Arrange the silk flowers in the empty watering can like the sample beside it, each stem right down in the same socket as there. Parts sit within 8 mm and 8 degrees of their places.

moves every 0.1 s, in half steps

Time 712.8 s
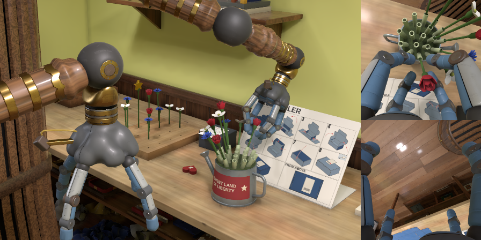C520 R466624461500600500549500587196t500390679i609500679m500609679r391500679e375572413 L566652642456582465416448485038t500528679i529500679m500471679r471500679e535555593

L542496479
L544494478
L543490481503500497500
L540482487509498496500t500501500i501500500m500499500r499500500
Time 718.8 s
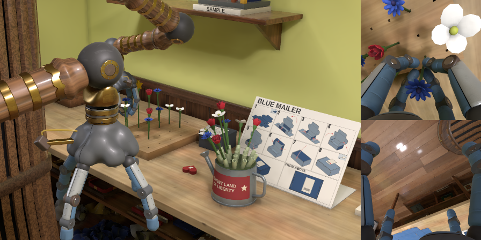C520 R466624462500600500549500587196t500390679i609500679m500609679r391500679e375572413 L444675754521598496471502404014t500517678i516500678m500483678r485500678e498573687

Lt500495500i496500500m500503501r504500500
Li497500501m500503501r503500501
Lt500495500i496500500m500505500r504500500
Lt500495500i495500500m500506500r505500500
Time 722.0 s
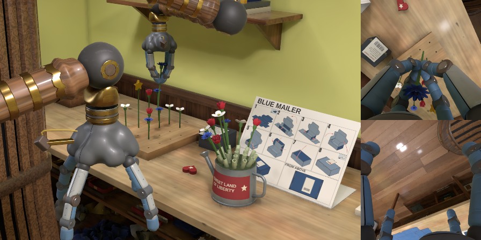C520 R466624462500600500549500587196t500390679i609500679m500609679r391500679e375572413 L483625709502600490443493418000t500509679i510500679m500489679r491500679e536555632

L570468428493516508500e519476389
L571470429493514508500e513476391
L571470429493516508500e506478394
L571470429493516508500e500476398
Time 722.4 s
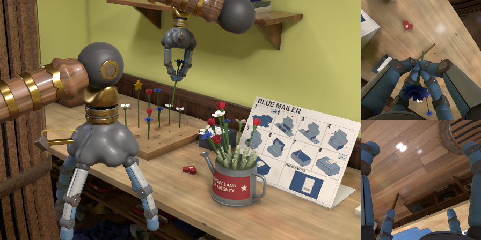C520 R466624461500600500549500587196t500390679i609500679m500609679r391500679e375572413 L499618693494599487434486426000t500509679i510500679m500489679r491500679e539550609

L571472429493516508500e495476403
L573474429493516506500e491476410
L573476429493516506500e494450415
L573480429493516506500e496432423
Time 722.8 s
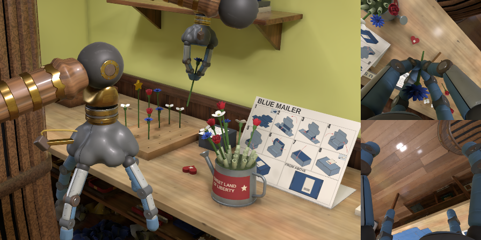C520 R466624461500600500549500587196t500390679i609500679m500609679r391500679e375572413 L515613677487598484427480435000t500509679i510500679m500489679r491500679e538543588

L575482429493516506500e490444424
L575486429491516506500
L575490429491518506500
L575498429493518504500
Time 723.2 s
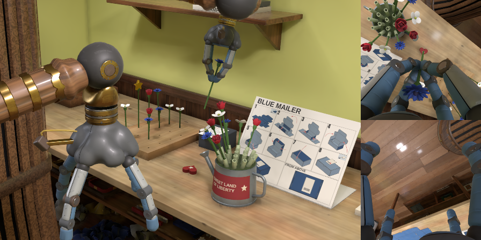C520 R466624461500600500549500587196t500390679i609500679m500609679r391500679e375572413 L532610661480596481420473447000t500509679i510500679m500489679r491500679e534535574

L575506431493516504500m501511494r512501493e481486449
L571516431495516503500e481494457
L570524436494518501500e482502465
L569540440496518501500e484512475
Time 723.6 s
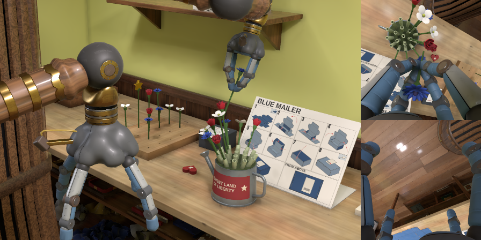C520 R466624461500600500549500587196t500390679i609500679m500609679r391500679e375572413 L548615646474595481415468459000t500509679i510500679m500489679r491500679e530534564

L564554447498518500500e486522481
L552564456500516500500e487530488
L538570467500514498500
L518562480501512496500
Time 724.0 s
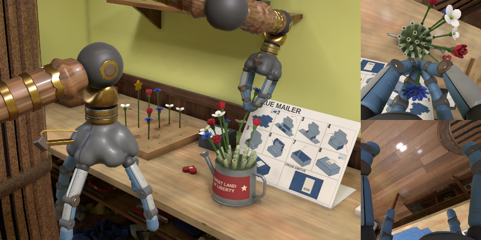C520 R466624461500600500549500587196t500390679i609500679m500609679r391500679e375572413 L559629636471594484411467469000t500509679i510500679m500489679r491500679e527540561

L500548492503508495500
L496524499
hold
hold
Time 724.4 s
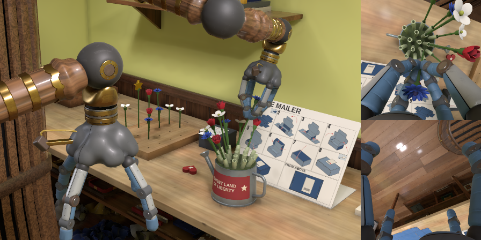C520 R465624461500600500549500587196t500390679i609500679m500609679r391500679e375572413 L559634636472595486409469471000t500509679i510500679m500489679r491500679e525544560

L498500502
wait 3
L498500502
hold
hold
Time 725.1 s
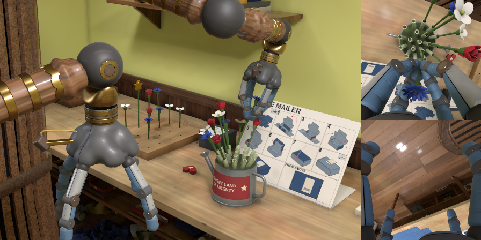C520 R466624461500600500549500587196t500390679i609500679m500609679r391500679e375572413 L559634636472595486409469471000t500509679i510500679m500489679r491500679e525544560

L498498502
hold
L498502502
L496508501500502498500
L496514501497502497500
L496514499
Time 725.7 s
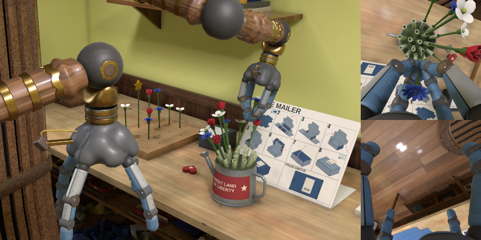C520 R466624461500600500549500587196t500390679i609500679m500609679r391500679e375572413 L559636636473595485409470472000t500509679i510500679m500489679r491500679e525545560

L496512501
L494508501502500500500
L487506505504500501500e494504493
L475506509505502503500e492506490
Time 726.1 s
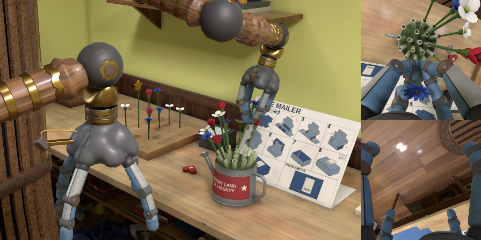C520 R466624461500600500549500587196t500390679i609500679m500609679r391500679e375572413 L557638636473595486409470472000t500509679i510500679m500489679r491500679e524546559

L472510512507502503500
L472514512509502504500
L477516507509504504500
L486516503509504504500
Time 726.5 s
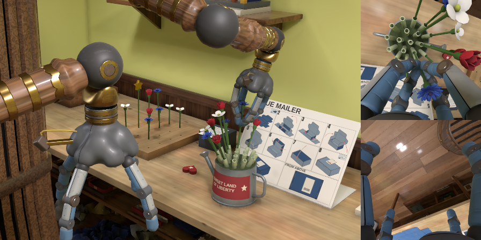C520 R465624461500600500549500587196t500390679i609500679m500609679r391500679e375572413 L552641638471595492409470472000t500509679i510500679m500489679r491500679e521550557

L492514502507502505500i491498495m499510495r511500493
Lt500493496i493498496m499508496r509500494
L496500501
Lm500508496
